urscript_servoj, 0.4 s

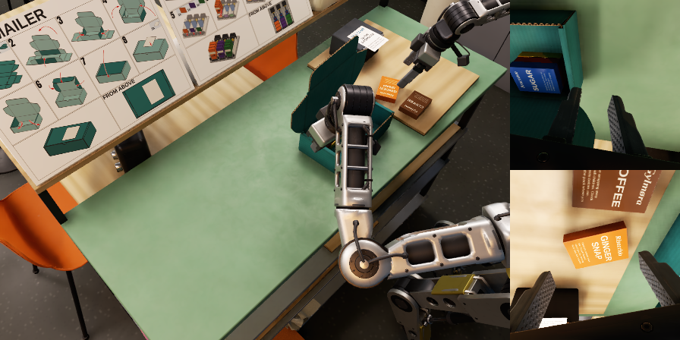R joints 108 53 -112 114 81 -62 45, 474 -192 95, 35 13 -93, -33 94 0, 90. L joints 63 47 -43 109 71 -102 34, 481 213 151, 31 -14 -94, 27 96 -6, 30. Torso joints 385. Base. Camera 183 797 925, 38 -44 -81, -76 -65 0
servoj([1.8832, 0.9282, -1.9520, 1.9976, 1.4200, -1.0873, 0.7770]) # right
rq_move(46) # right
servoj([1.1037, 0.8142, -0.7521, 1.9051, 1.2348, -1.7867, 0.5934]) # left
rq_move(185) # left
set_torso([0.385])
set_base([0.000, 0.000, 0.0000])

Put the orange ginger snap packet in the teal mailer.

servoj([1.8726, 0.9146, -1.9562, 1.9914, 1.4027, -1.0836, 0.7905]) # right
rq_move(22) # right
servoj([1.1041, 0.8138, -0.7525, 1.9040, 1.2345, -1.7868, 0.5929]) # left
set_base([0.000, 0.000, -0.0001])
